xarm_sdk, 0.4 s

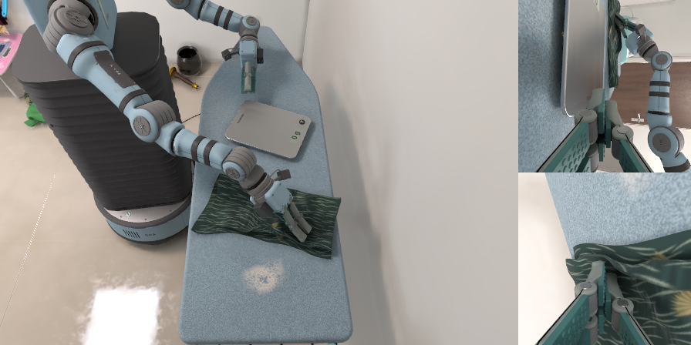R 543 -673 900, 58 -50 -65, -51 40 -76, 0. L 472 -199 941, -14 -97 -22, -7 -21 98, 0. Camera 379 -1061 1735, 8 56 -82, 99 -14 1
right.set_servo_cartesian([543.2, -673.4, 899.7, -130.4, -1.1, -129.6])
right.set_gripper_position(0)
left.set_servo_cartesian([471.5, -199.4, 941.3, 102.5, -2.4, -8.8])
left.set_gripper_position(0)

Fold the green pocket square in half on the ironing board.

right.set_servo_cartesian([543.1, -674.5, 898.2, -130.4, -1.3, -129.7])
left.set_servo_cartesian([471.9, -200.0, 940.9, 102.6, -2.4, -8.8])
